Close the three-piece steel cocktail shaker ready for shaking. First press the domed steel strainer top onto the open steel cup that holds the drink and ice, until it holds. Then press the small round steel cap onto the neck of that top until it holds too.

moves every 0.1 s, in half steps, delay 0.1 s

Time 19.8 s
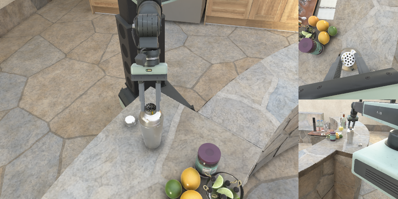C546 R494644376498590456400500504038e495584429

hold
R500504498
R500500498
R500494498
hold
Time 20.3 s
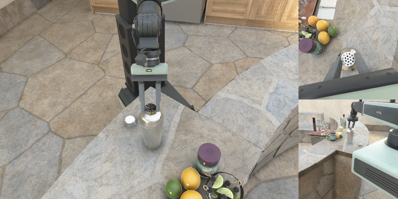C546 R494644375498590457400500504038e495583429

R500494500
hold
hold
hold
R500500502
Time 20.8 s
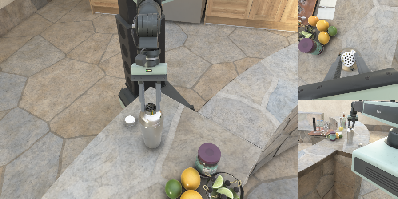C546 R494643375498590457400500504038e495583429

R500504500
hold
hold
hold
R500500500500500500540
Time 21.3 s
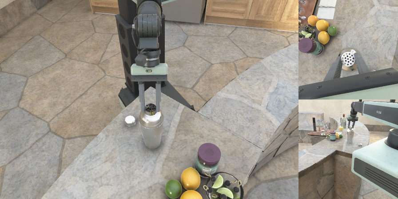C546 R494644375498590457400500504038e495583429

R500500500500500500540
R500500500500500500540
R500500500500500500540
R500500500500500500540
R500500500500500500524
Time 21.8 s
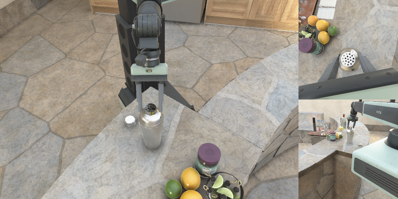C546 R494644375498590457400500504078e495583429

hold
hold
hold
hold
hold
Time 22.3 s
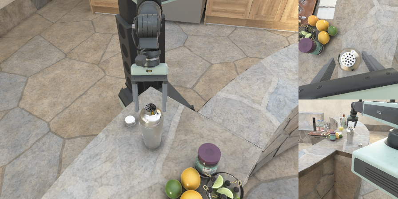C546 R494644375498590457400500504079e495583429

hold
R500500514502502500500
R500502530502504500500
R500504546504506500500
R497504560504506500500
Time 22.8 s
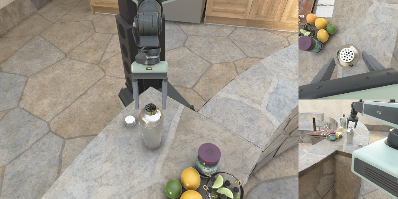C546 R494644380498591458400500506079e495583431

R483504572504506500500
R467504580506508500500
R447506573506508500500
R433506563506506500500
R433506551506506498500
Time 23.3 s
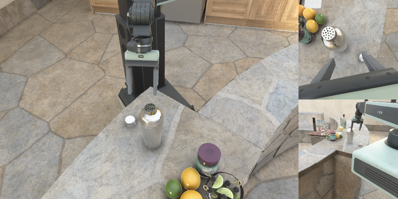C546 R485645399495592462401500513079e491583448

R440504543506508500500
R452504532506506500500
R464502524504504500500
R480502514
R494500504
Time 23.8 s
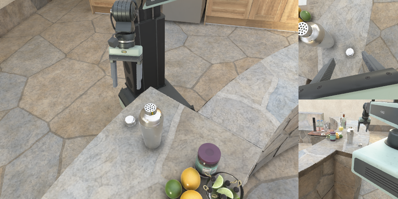C546 R471646408494594466402500517079e479583456

hold
hold
hold
R500506500
R500518500e502516500
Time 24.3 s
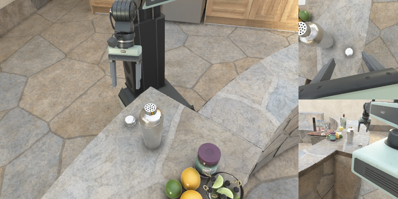C546 R471647408494594466402500518079e479584455

R500530500e502530500
R500540500e502538498
R500550500e500544496
R500558500e500544490
R500558500e500544492
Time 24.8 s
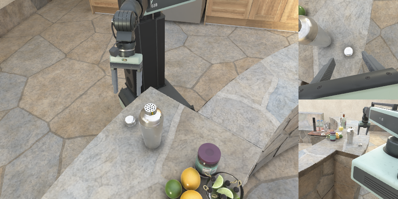C546 R471658408494594468402500518079e479594454

R500554500e500544498
R500554500e500544498
R500554500e502544498
R500556500e500544498
R500554500e502544498
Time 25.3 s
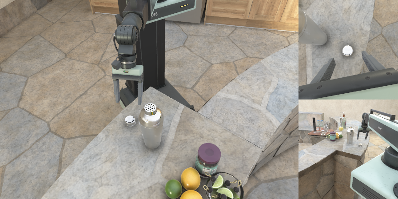C546 R471669408494595468402500518079e479604454

R500554500e502544498
R500552500e502544500
R500554500e500544498
R500554500e500544498
R500552500e500544500
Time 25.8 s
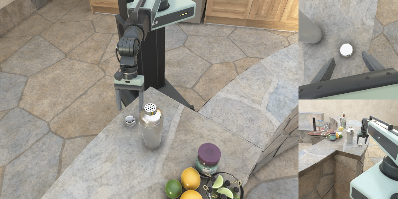C546 R471683408494595468402500518079e479619454

R500546500e502544504
R500534500e502538508
R500518500e502520504
hold
hold
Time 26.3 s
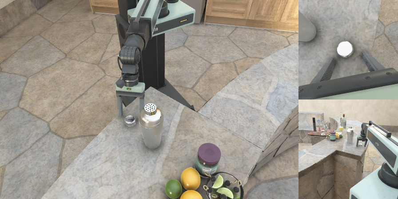C546 R471690408494594466402500518079e479627455

R498500484
R496500468
R496500464
R496500470
R496500482
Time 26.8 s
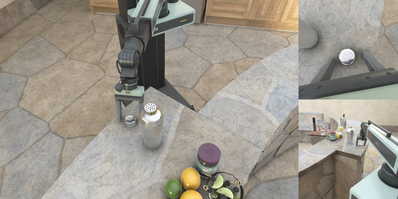C546 R471690402494594467402500518079e478627450

hold
hold
R500500500500500500463
hold
hold
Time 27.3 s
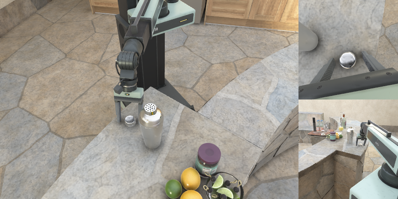C546 R470690401494594467402500518079e478627447

hold
hold
hold
hold
hold
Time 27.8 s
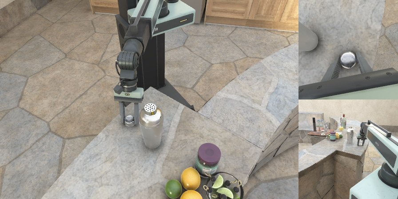C546 R470690401494594467402500518045e478627447

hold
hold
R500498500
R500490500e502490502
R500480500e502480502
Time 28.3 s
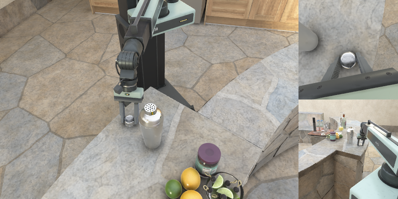C546 R470689401494594467402500518045e478626447

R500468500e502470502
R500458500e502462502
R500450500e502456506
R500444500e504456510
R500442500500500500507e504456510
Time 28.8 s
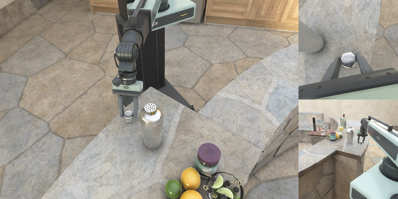C546 R470678400494594466402500518046e478615448

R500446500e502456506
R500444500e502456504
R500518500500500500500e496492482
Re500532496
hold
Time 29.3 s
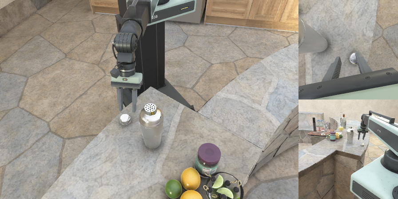C546 R470674400494594467402500518043e478611447

hold
hold
R494500520502502500537
R488500542502504500500
R486500548
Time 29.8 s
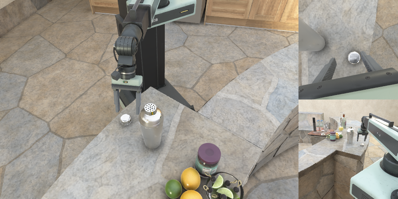C546 R469675405493594466402500519080e477613452

R488502542502502500500
R494502526
hold
hold
hold
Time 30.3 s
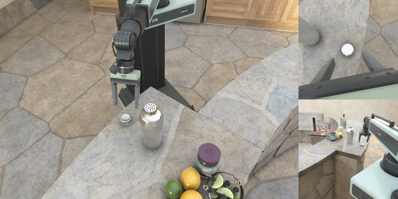C546 R467676411493594467402500520080e476613458

hold
R500510500e500510500
R500526500e500526500
R500542500e498538496
R500552500e498544494
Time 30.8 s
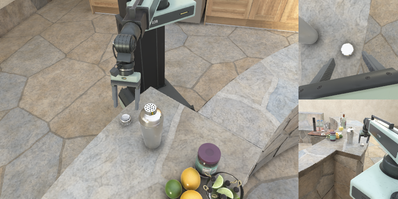C546 R467681411493594467402500520080e476617457

R500552500e498544494
R500544500e500544500
R500530500e500532504
hold
hold
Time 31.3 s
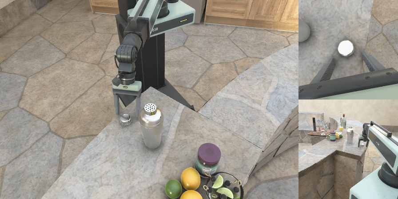C546 R467690411493594467402500520080e476627458

hold
hold
R496500482
R492502466502502498500
R492502462
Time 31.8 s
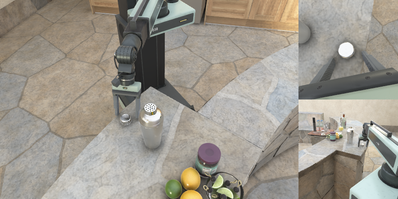C546 R466690407493594467402500521080e475627453

R492500468
R496500482
hold
hold
R500500500500500500463
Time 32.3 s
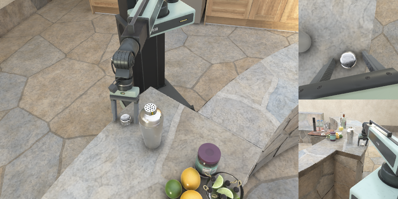C546 R466690403493594468402500521080e474627449

hold
hold
hold
hold
hold
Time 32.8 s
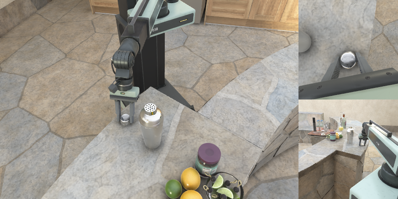C546 R466690403493595468402500521045e474627449

R500500500500500500497
hold
hold
R500498500
R500490500e500490502
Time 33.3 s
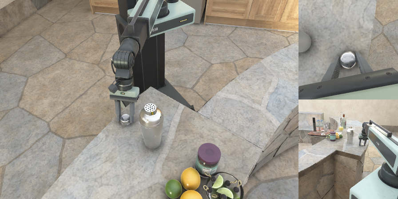C546 R466690403493595468402500521045e474627449

R500480500e500480502
R500468500e500470502
R500460500e502462502
R500450500e502458506
R500442500e502456510
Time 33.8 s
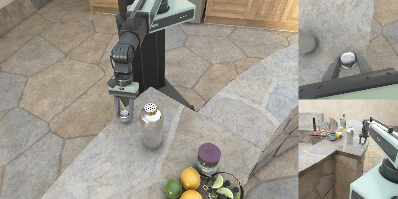C546 R465681403493594468402500521045e474618449

R500444502e502456508
R500444502e502456506
R500446500e500456502
R500444500e502456502
R500444500e502456502
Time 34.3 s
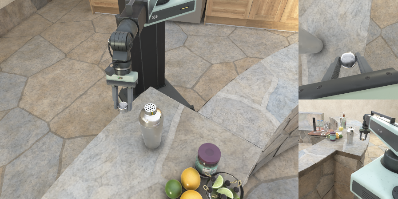C546 R465668403493594466402500521045e474605450

R500446500e500456502
R500446500e500456500
R500444500e502456502
R500444500e502456502
R500444500e502456502
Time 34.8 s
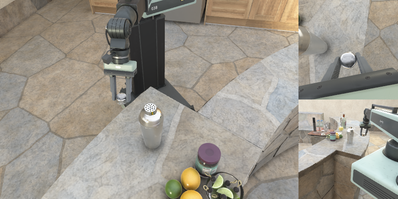C546 R466657403493594466402500521045e474595450

R500448500e500456500
R500444500e500456502
R500444500e502456504
R500446500e500456500
R500448500e500456500
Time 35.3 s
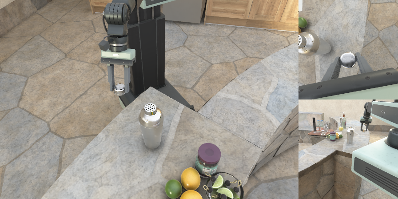C546 R466645403493594466402500521045e474583450

R500452500e500456496
R500462500e500460494
R500474500e500474496
R500488500e500488500
hold
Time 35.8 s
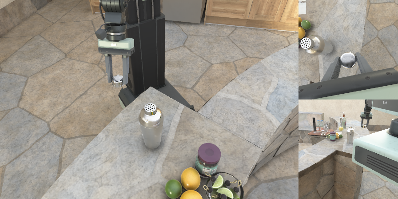C546 R466635403493595468402500521045e474572449

hold
R512500488500496500500
R526500474500494500500
R540500460500494500500
R548500452500492500500
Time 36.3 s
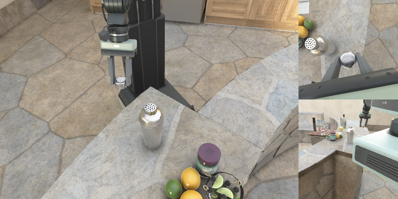C546 R471635398494595468402500517045e478572444

R555500443500492500500
R561500439498492500500
R561500439498492500500
R557498441500492500500
R549498449500492500500
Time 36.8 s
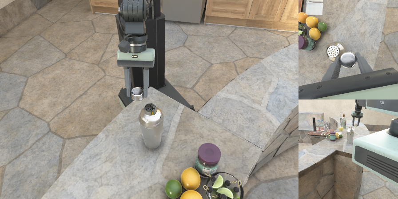C546 R485635384496595468401500511045e487572432

R542498460498492500490
R528500474498492498490
R518500482498494498490
R510500490
hold
